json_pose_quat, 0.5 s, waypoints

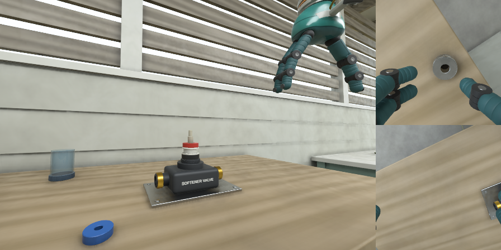R 458 -267 1074, 0 0 -100, 0 100 0, 126, tips 0 -75 146, 12 74 147, -12 74 147. L 417 486 922, -1 -1 -100, 31 95 -1, 47, tips 0 33 145, 12 -31 146, -12 -31 146. Base. Camera 183 -3 980, 100 -4 5, -4 -100 0
{"right": {"position": [0.458, -0.267, 1.074], "rotation": [0.002, 0.000, 1.000, 0.002], "gripper": 0.126, "thumb": [0.000, -0.075, 0.146], "index": [0.012, 0.074, 0.147], "middle": [-0.012, 0.074, 0.147]}, "left": {"position": [0.417, 0.486, 0.922], "rotation": [0.003, -0.155, -0.988, 0.004], "gripper": 0.047, "thumb": [0.000, 0.033, 0.145], "index": [0.012, -0.031, 0.146], "middle": [-0.012, -0.031, 0.146]}, "base": [0.000, 0.000, 0.000]}

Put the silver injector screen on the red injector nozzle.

{"right": {"position": [0.459, -0.268, 1.074]}, "left": {"position": [0.419, 0.497, 0.902], "rotation": [0.003, -0.155, -0.988, 0.002]}}
